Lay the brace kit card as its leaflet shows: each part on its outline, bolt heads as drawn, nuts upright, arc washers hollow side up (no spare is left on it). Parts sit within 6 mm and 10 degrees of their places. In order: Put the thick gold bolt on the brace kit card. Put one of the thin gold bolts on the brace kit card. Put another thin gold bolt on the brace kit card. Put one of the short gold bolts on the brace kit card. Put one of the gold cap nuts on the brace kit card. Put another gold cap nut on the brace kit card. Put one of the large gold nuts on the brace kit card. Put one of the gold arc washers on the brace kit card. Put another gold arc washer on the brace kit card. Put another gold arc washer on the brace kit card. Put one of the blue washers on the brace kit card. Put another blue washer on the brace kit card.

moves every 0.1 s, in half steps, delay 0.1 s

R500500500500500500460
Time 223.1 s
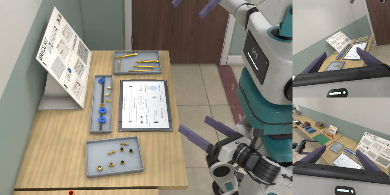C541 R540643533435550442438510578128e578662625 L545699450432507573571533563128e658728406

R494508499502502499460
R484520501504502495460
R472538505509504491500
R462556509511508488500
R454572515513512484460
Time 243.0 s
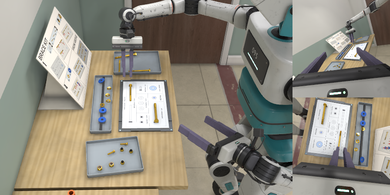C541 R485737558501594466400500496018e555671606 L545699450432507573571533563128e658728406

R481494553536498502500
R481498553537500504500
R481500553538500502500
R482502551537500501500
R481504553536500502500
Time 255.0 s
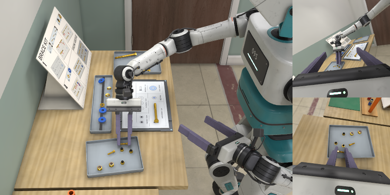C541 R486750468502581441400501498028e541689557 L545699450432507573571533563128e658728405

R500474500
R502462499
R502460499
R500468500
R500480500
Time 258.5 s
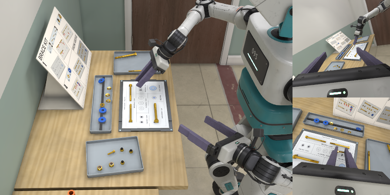C541 R497740550442581493488500599028e573682620 L545699450432507573571533563128e658728405

R504540524502512499500e506504501
R501532509
R500520500
R502512499500500500500
hold
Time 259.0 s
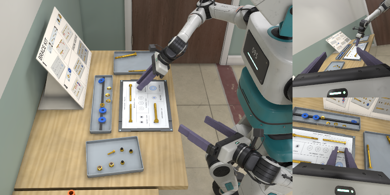C541 R498749554442581498495500600028e575684620 L545700450432507573571533563128e658727406

R500502500
hold
hold
R500500500500500500510
R500500500500500500509
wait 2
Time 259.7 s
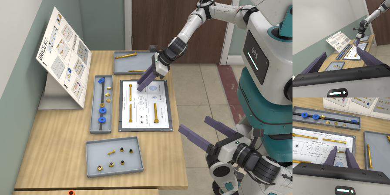C541 R498749554442581498496500600038e575684620 L545699450432507573571533563128e658728406

R500496500
R504484499
R509470496500498500500
R510458476500494500500
R506450452500488500500
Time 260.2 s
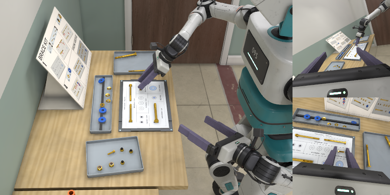C541 R499745553442581497494499600037e575683620 L545699450432507573571533563128e658728406

R499458422500480500500
R490470402500474500500
R486480393500472500500e439510445
R485486391500472500500e442508441
R485490391498472501500e446510437
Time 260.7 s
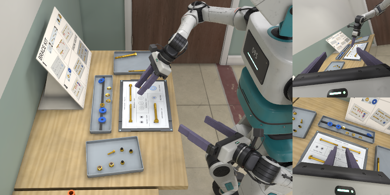C541 R497736529444581485473499596037e564684611 L545699450432507573571533563128e658728406

R485494391498472501500e451508437
R483498392498472501500
R482498391498472501500
R483500392498474501500
R483502392498474501500
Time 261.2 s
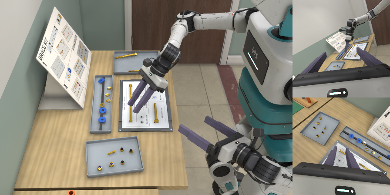C541 R492735499449581470449500586037e550687593 L545699450432507573570533563128e658728406

R483506392498472501500
R481506396498472501500
R482508408498476501500
R485510423498482501500
R489512442498486501500
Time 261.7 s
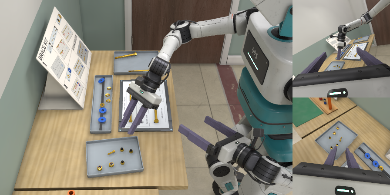C541 R487736472458581459430500571037e542687572 L545699450432507573570533563128e658728406

R491512462498490501500
R493512480
R499508491
R499504498
hold
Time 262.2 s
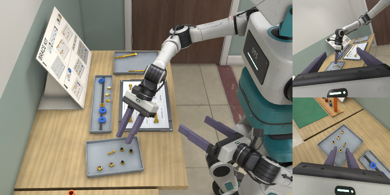C541 R486739464460580456426500567037e541688563 L545700450432507573571533563128e658728406

hold
hold
R499508498500498500485
R497516495500494500500
R495524493500494500500
R493528493500496500500
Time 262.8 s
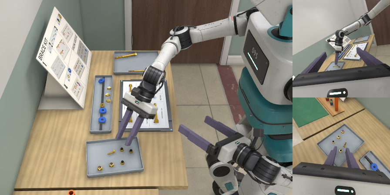C541 R485742463461580455424500565036e541689563 L545699450432507573571533563128e658728406

R491532491
R491532491
R494524492
R497514495
hold
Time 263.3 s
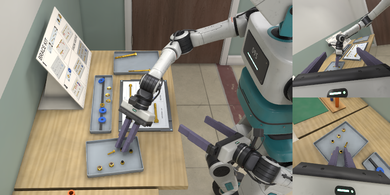C541 R483749461462580454423500564022e542692559 L545699450432507573571533563128e658728406

hold
hold
R500500500500500500478
hold
hold
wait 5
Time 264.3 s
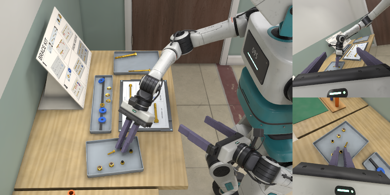C541 R483750461462580454423500564012e542692559 L545699450432507573571533563128e658728406

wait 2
R500496500
R500488500
R498476501
R500464503
R501460502
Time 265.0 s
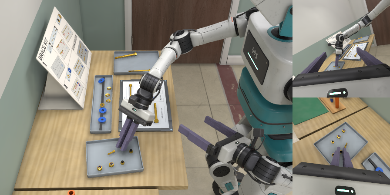C541 R483747461462580454423500564012e542691559 L545699450432507573571533563128e658728406

R502466499
R499478498
hold
hold
hold
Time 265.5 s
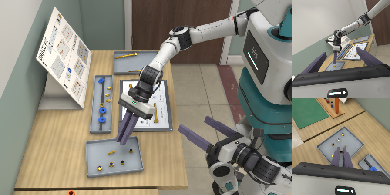C541 R483739461462580454423500564012e541688560 L545699450432507573571533563128e658728406

R508496514500498500500
R516492533500494500500
R525488553500490500500e505494563
R533488568500488500500e509488579
R540490582502486499500e519492594
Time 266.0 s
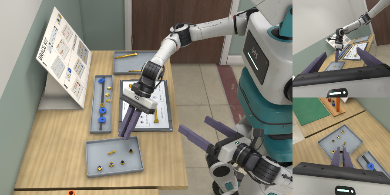C541 R486738468463580453421500561012e541688568 L545700450432507573571533563128e658728406

R547494594500484497500e532498602
R547506599500484497500e542496605
R547518594500484500500
R535536571500486500500
R521550544500492497500
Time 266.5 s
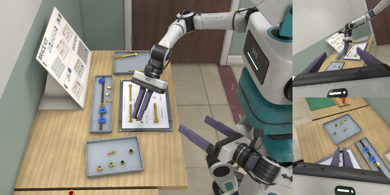C541 R499738492470580448413499550012e551686595 L545699450432507573571533563128e658728406

R510548522500496497500
R503538508
R501524502
R502512499
R500504500
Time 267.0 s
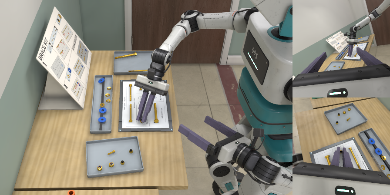C541 R502749499473580447411501546012e556690600 L545699450432507573571533563128e658728406

hold
hold
R500502500500500500510
hold
hold
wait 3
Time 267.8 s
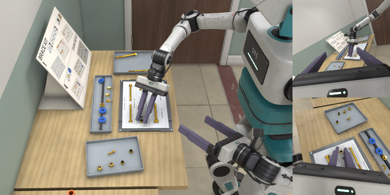C541 R502749499473580447411500546022e556690600 L545700450432507573571533563128e658728406

R501490502
R502476506
R503458500
R502444486500502500500
R496444459500506500500
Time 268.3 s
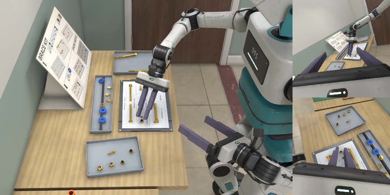C541 R502743499472580447412500547022e556688601 L545699450432507573571533563128e658728406

R487458426502508499500
R481476403502508499500
R478492396500508500500
R478504403501508502500
R480510416501508502500e475500415
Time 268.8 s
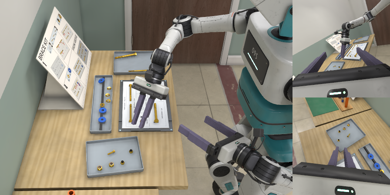C541 R498735476469581450415501553022e545687583 L545699450432507573570533563128e658728406

R484514435498506501500
R488516455498504501500
R492516474
R496512488
R498506497
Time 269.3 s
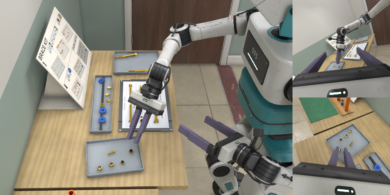C541 R494739463467581451417500556022e541688567 L545699450432507573571533563128e658728406

hold
hold
R500502500
hold
hold
R497516495500494500500
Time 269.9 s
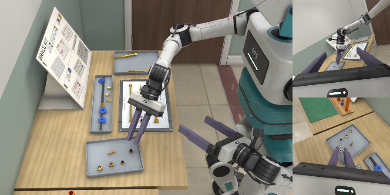C541 R494739462467581451417500556022e541688566 L545699450432507573571533563128e658728406

R492534489500490500500
R492542486500492500500
R494538487
R495528493
R497514495
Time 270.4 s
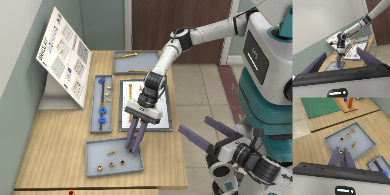C541 R492748460470581449414500551022e542692563 L545699450432507573571533563128e658728406

R498504497
R500502500
hold
hold
R500500500500500500478
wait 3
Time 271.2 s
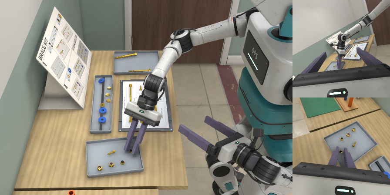C541 R492750459469581449414500551022e542693562 L545699450432507573571533563128e658728406

hold
hold
R502498499
R502490499
R500480500
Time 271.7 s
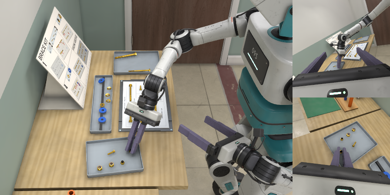C541 R492749459470581449414500551012e542692562 L545699450432507573571533563128e658728406

R498470501
R498462501
R500464500
R502472499
R500484500
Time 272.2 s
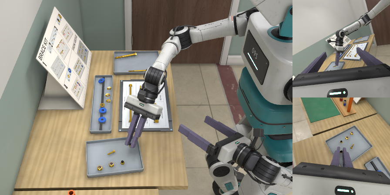C541 R492741459469581449414500552012e541689563 L545699450432507573571533563128e658728406

hold
hold
hold
R502498513
R506494530
R510490549500498500500
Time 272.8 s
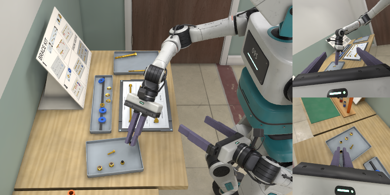C541 R492739460469581449414500552012e541688564 L545700449432507573571533563128e658728406

R513490567
R516490582500496497500
R518492592500494497500
R519496597
R519500597500496500500
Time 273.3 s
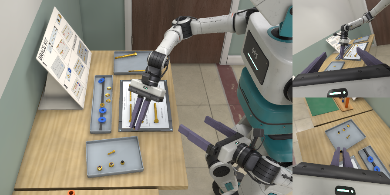C541 R496736480471581449413500549012e545687583 L545699450432507573571533563128e658728406

R518512595e543488582
R516524589502496499500
R513538567
R507548541
R503544518
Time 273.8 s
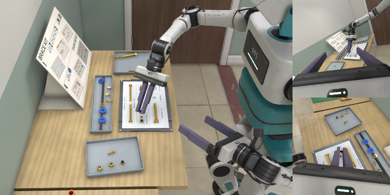C541 R501741503472581448412500547012e557686604 L545699450432507573571533563128e658728406

R500534507500500500500
R498520501
R500510500
R500504500
hold
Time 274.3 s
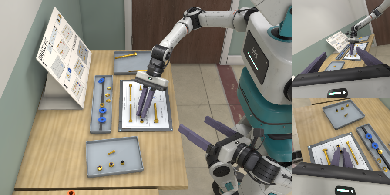C541 R501749506473581448411500546012e559689605 L545699450432507573571533563128e658728406

hold
R500502500500500500514
hold
hold
hold
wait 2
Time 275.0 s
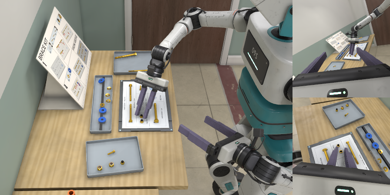C541 R501749506473581448411500546026e559689605 L545700450432507573571533563128e658728406

R501490502
R503476505
R500458497500502500500
R493446476500506500500
R482450447500510500500
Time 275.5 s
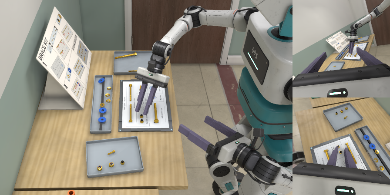C541 R501743505472581448412500548026e559687606 L545699450432507573571533563128e658728406

R469462421500512500500
R463476406500514500500
R462486400500516500500
R461492398500516500500
R461496398501516502500e463492392
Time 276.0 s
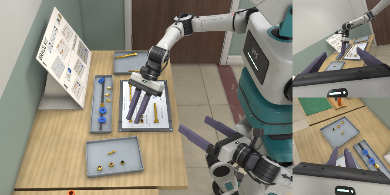C541 R492735482466581452419501558026e546687586 L545699450432507573570533563128e658728406

R461500398500516503500
R461506398500516503500
R463510406498514501500
R467512418498512501500
R471514437500510503500
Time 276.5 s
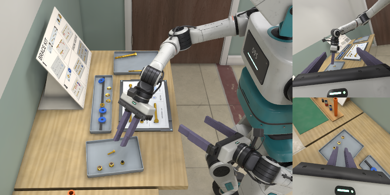C541 R482736455460581457428501569026e540685555 L545700450432507573570533563128e658728406

R478514454500508503500
R485512471
R492510489
R496508498500500500500
hold
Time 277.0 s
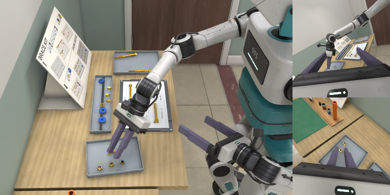C541 R477739446457581459431500572026e541685540 L545700450432507573571533563128e658728406

hold
hold
hold
R494518495
R489538491500498500500
R490544490
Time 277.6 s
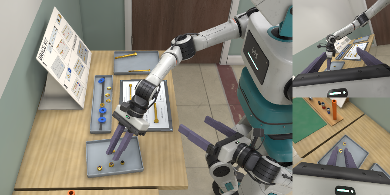C541 R476742446458581459431500572026e542685539 L545699450432507573571533563128e658728406

R490538490
R493526493
R497514495
R499506498
hold
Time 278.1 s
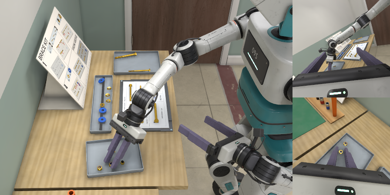C541 R475749444458581459430500572026e544688534 L545699450432507573571533563128e658728406

hold
hold
R500500500500500500474
hold
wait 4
R500496500
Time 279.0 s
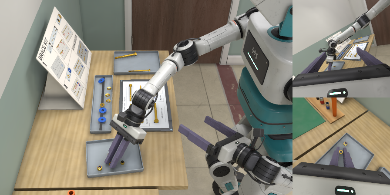C541 R474750444458581459430500572016e544688534 L545699450432507573571533563128e658728406

R500488500
R500476500
R500464500
R500460500
R498466501
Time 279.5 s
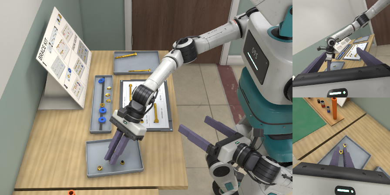C541 R475743444458581459430500572016e543686535 L545699450432507573571533563128e658728406

R500478500
hold
hold
hold
R506498515500504500500
R513496532500508500500
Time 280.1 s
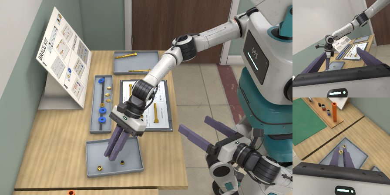C541 R475740444458581459430500572016e542684536 L545699450432507573571533563128e658728406

R521494551500510500500
R527494569500514500500
R534494586500518500500
R538494596500522497500
R540494599500522497500
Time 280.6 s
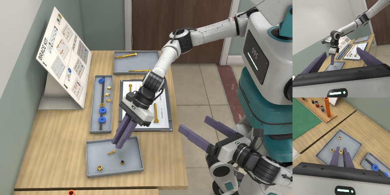C541 R481738459452580464439500579016e540686554 L545700450432507573571533563128e658728406

R541494601502522499500
R541496603502522499500
R539498602500524497500
R539498602502524499500
R541498601502522499500
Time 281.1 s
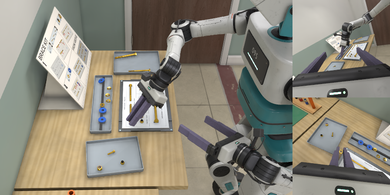C541 R492736487446580474457501590016e544688577 L545699450432507573571533563128e658728406

R539500602502522499500
R539502602502524499500e533494572
R539506602502524499500
R541510603502524499500
R539516602502522499500
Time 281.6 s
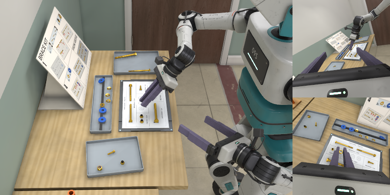C541 R504736514442580486477500597016e553688598 L545700450432507573571533563128e658728406

R538524596502522499500
R531534579502518499500
R522542556502512499500
R511540529500506500500
R505532511500504500500
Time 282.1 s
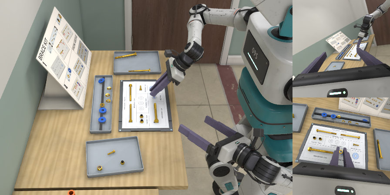C541 R513744537441581497494500600016e567688613 L545699450432507573571533563128e658728406

R502522503
R500512500
hold
hold
hold
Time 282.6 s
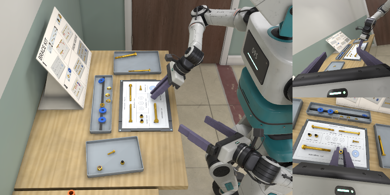C541 R514749538441581498496500600016e569690613 L545699450432507573571533563128e658728406

R500500500500500500511
hold
hold
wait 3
R503492500
R507478500e495486503
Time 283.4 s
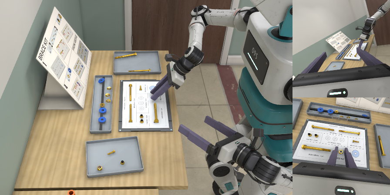C541 R514749538441581498496500600027e569690613 L545699450432507573571533563128e658728406

R499460498500498500500e491478501
R485446496500496500500e488474501
R458448493500494500500
R427462490502492499500
R406476488500490497500
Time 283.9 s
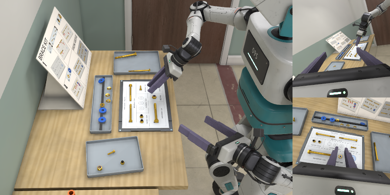C541 R508737537441581496493500600027e566685613 L545699450432507573571533563128e658728406

R398486483499488498500
R396496485498488501500
R398504486500488503500e470496467
R405508486500490503500
R419512489500492500500
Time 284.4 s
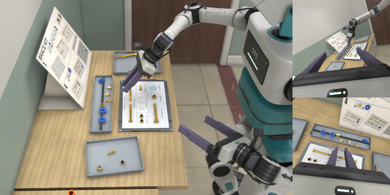C541 R480736534443581490482500598027e558683606 L545699450432507573570533563128e658728406

R435514491500494500500
R454516493500496503500
R472516495500496503500
R486514498500498500500
hold
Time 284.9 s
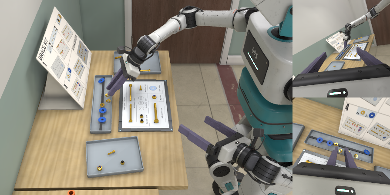C541 R467739532443581487477500597027e553684599 L545700450432507573571533563128e658728406

hold
hold
hold
R494520499
R489540495
